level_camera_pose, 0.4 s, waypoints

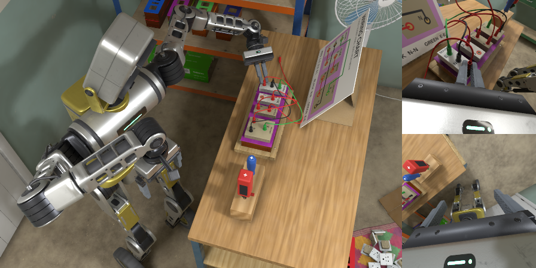R -185 1101 620, 0 100 0, -66 0 -75, 110. L 137 1409 1208, 18 48 -85, -98 1 -21, 9. Base. Camera 1505, -6 82 57, 100 7 0
R454775405500600500434500425110 L534852552518548415402501479009 B500500500

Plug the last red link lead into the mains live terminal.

L534852552518549415402501479000
